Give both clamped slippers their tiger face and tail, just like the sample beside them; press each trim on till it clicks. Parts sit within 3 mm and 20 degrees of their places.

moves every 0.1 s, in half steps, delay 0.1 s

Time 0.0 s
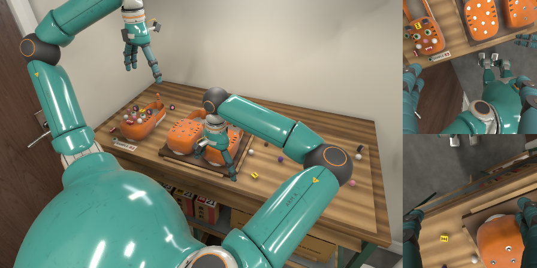C538 R508643390500600500430500571126t500425646i512574647m488574647e565596342 L455579428501600500570500428126t500575645i512426647m488426647e391558417

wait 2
L497500503
L493502507501496499500
L488504511500494497500e486506500
L484504512500494497500e482506498
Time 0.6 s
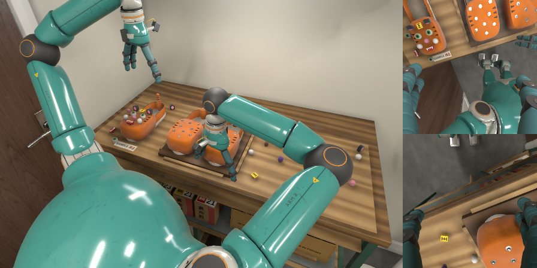C538 R508643390500600500430500571126t500425646i512574647m488574647e565596342 L454580429501600500571499430126t500575645i512426647m488426647e390559417

L480506517502492496500e479510501
L477508519502490496500e474514502
L474512522499488496500e473516504
L473514526499488496500e470520504
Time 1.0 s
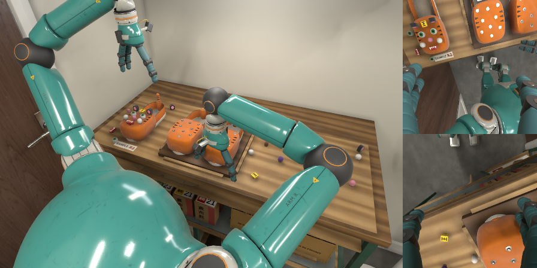C538 R508643390500600500430500571126t500425646i512574647m488574647e565596342 L449581433505600501576497436126t500575645i512426647m488426647e384561418

L471520528500488494500e469524505
L471524528500488494500e469528508
L471526528497490494500e469532511
L475532529494490494500e473534512
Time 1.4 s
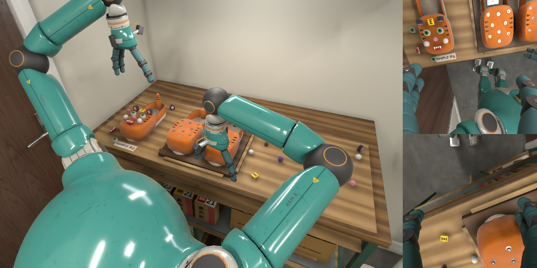C538 R508643390500600500430500571126t500425646i512574647m488574647e565596342 L443586439509600500581492442126t500575645i512426647m488426647e377568420

L481536526494490494500e476536515
L487540524496492496500e478538518
L491542522494494497500e484538521
L497546520494498497500e488540525
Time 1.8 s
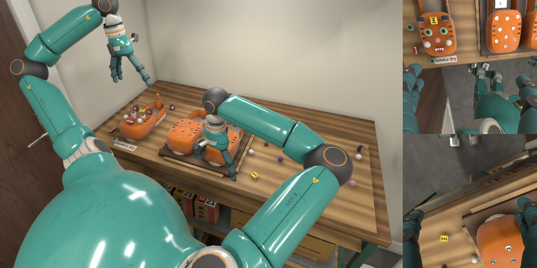C538 R508643390500600500430500571126t500425646i512574647m488574647e565596342 L440595445513599496584487448126t500575645i512426647m488426647e373576424

L504548516494500497500e494538525
L511548512494500500500e501536527
L518546507496502501500e508534531
L525544503497506500500e513532531
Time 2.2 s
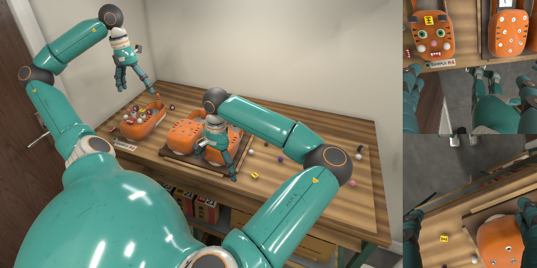C538 R508643390500600500430500571126t500425646i512574647m488574647e565596342 L442605447514599492584484448126t500575645i512426647m488426647e372584430

L530542499499508501500e518526530
L531540495498508504500e522524532
L533534491500510503500
L534532489501510504500
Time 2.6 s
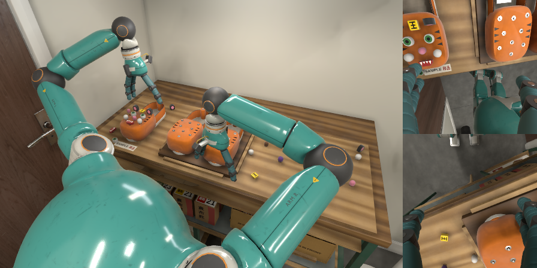C538 R508643390500600500430500571126t500425646i512574647m488574647e565596342 L449614446512599490580485443126t500575645i512426647m488426647e377589436

L531528489503510506500
L531524487503510506500e529504519
L529520486506510506500e525496515
L529516484507510504500e527492513
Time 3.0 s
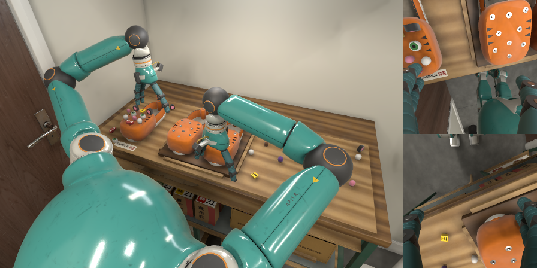C538 R508643390500600500430500571126t500425646i512574647m488574647e565596342 L455619444507599492577490436126t500575645i512426647m488426647e383590441

L524516485506510506500e528492512
L520512489506508506500e522492509
L517510489506506503500e520492506
L513508490506506503500e515492505
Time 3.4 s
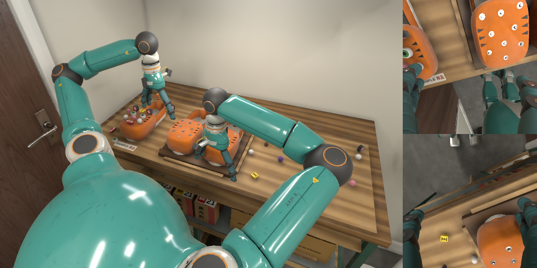C538 R508643390500600500430500571126t500425646i512574647m488574647e565596343 L460622441502600497573496432126t500575645i512426647m488426647e388589443

L511506492506506503500e514490503
L509504495503504503500
L504502496501502501500
L503502497501502501500
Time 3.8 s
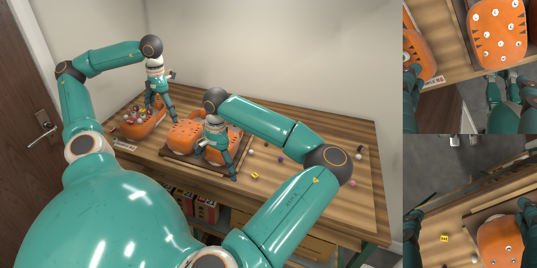C538 R508643390500600500430500571126t500425646i512574647m488574647e565596342 L462623440500600499571499429126t500575645i512426647m488426647e390587444

hold
L500500500
hold
hold
R500478500t500507500i500493500m500493500 Lt500492500i500508500m500508500
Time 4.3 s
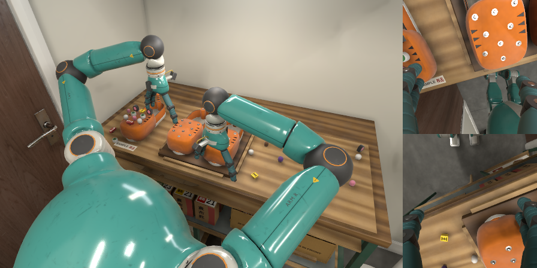C538 R508643390500600500430500571126t500425646i512574647m488574647e565596342 L462623440500600500570500429126t500575645i512426647m488426647e391587444

R500456500500502500500t500512500i500488500m500488500 Lt500488500i500512500m500512500
R499436499500504500500i500489500m500489500e489454494 Lt500488500i500512500m500512500e500500500
R499426499500504500500t500509499i500490499m500490499e486436486 Lt500491500i500511500m500511500
R500432500500504500500t500507500i500489500m500489500e485442487 Lt500493500i500511500m500511500
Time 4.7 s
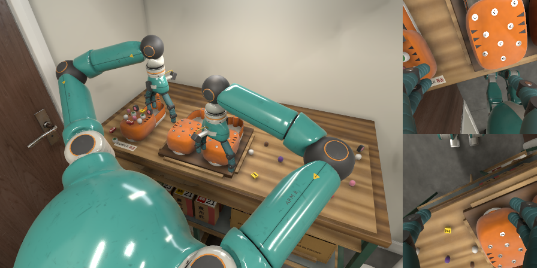C538 R508630390500600500431500573107t500437646i512561647m488561647e563587341 L462623440500600500570500429106t500562646i512439647m488439647e391587444

R500450500t500506500i500489500m500489500 Lt500494500i500511500m500511500
R500474500t500506500i500488500m500488500 Lt500494500i500511500m500511500
Rt500507500i500489500m500489500 Lt500494500i500511500m500511500
R500500500t500507500i500489500m500489500 Lt500493500i500511500m500511500
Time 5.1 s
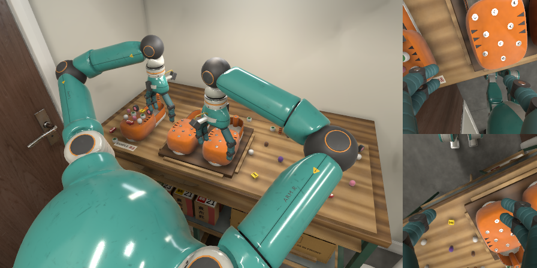C538 R508623390500600500432500574086t500445646i512548647m488548647e561582340 L462623440500600500570500429086t500555646i512452647m488452647e391587444

Rt500508500i500488500m500488500 Lt500492500i500511500m500511500
Rt500508500i500488500m500488500 Lt500491500i500512500m500512500
Rt500509500i500488500m500488500 Lt500491500i500512500m500512500
Rt500509500i500488500m500488500 Lt500491500i500512500m500512500
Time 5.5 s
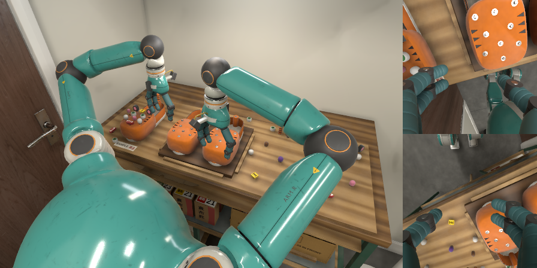C538 R508623390500600500432500574063t500454646i512534647m488534647e561582340 L462623440500600500570500429063t500545646i512465647m488465647e391587444

Rt500509500i500489500m500489500 Lt500491500i500512500m500512500
Rt500511500i500494500m500494500 Lt500489500i500506500m500506500
Rt500512500i500495500m500495500 Lt500488500i500505500m500505500 B508498506
Rt500512500 Lt500487500 B522494518
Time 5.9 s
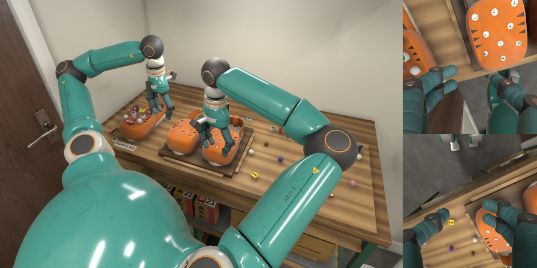C538 R508623391500600500432500573042t500466646i512525647m488525647e562582341 L462623440500600500571500429041t500534646i512475647m488475647e391587444

Rt500503499i500496499m500496499 Lt500497499i500505499m500505499 B536490530
Rt500510497i500490497m500490497 Lt500490496i500510497m500510497 B546488538
Rt500502499i500499499m500499499 Lt500497500i500500499m500500499 B550487541
Rt500510498i500495499m500495499 Lt500497500i500498500m500498500 B547488539
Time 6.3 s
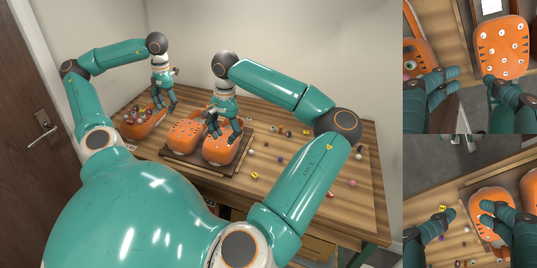C538 R517623407500600500424500566026t500475644i512518645m488518645e575582363 L466623451500600500578500437025t500524644i512482645m488482645e394587447

Rt500499501i500505501m500505501 B537490531
Rt500501500i500501500m500501500 Li500497501m500497501 B522494518
Rt500498501i500504501m500504501
Rt500499501
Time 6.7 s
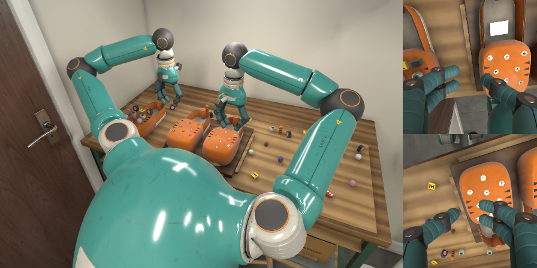C538 R522623417500600500420500561027t500477644i512521646m488521646e582582377 L468623458500600499582500442030t500524645i512477646m488477646e396587449

hold
hold
hold
hold
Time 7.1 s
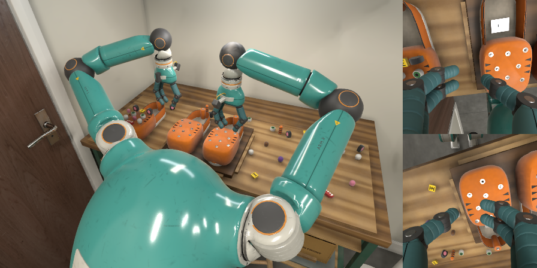C538 R521623416500600500421500561029t500476645i512522646m488522646e582582376 L467623457500600500581500442030t500524645i512477646m488477646e396587449

hold
R510516487
R525534476
R538550467
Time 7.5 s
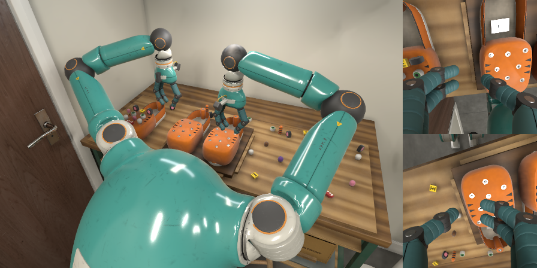C538 R523627414500600500421500561029t500476645i512522646m488522646e585585374 L467623457500600500581500442030t500524645i512477646m488477646e396587449

R542558460500498500500
R545564454
R546564456
R546564456t500504499i500498500m500498500
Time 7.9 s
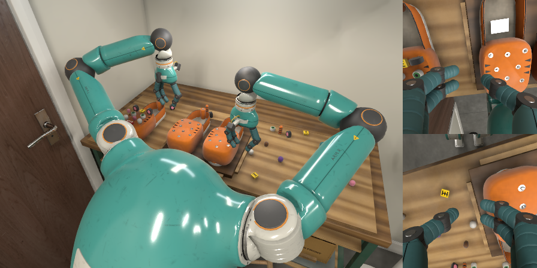C538 R533640405500600500420500560029t500476645i512522646m488522646e597593366 L467623457500600500581500442030t500524645i512477646m488477646e396587449

R543562459t500502500i500499500m500499500e539528451
R536552465t500504499i500497500m500497500
R527536474499498499500t500499500i500501500m500501500
R514520486t500499500i500500501m500500501
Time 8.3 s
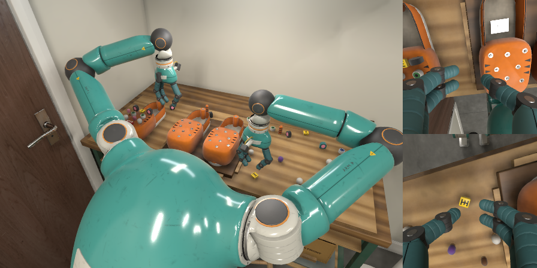C538 R541651397500600500420500559025t500479645i512520646m488520646e604599356 L467623457500600500581500442030t500524645i512477646m488477646e396587449

R504506496500500500500t500499501
hold
hold
R499524501
R499546501500498500500
